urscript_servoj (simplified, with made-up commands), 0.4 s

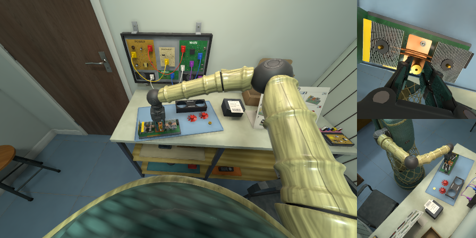R joints 102 -1 70 99 -80 -69 -108, 568 269 72, -1 0 -100, 40 -92 0, 28. Torso joints 716. Camera 127 21 680, 65 18 -74, 27 -96 0
servoj([1.7785, -0.0163, 1.2179, 1.7269, -1.3983, -1.1969, -1.8809])
rq_move(191)
set_torso([0.716])

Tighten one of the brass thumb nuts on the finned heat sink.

servoj([1.7537, -0.0073, 1.2432, 1.7266, -1.4227, -1.2254, -2.5516])
rq_move(190)
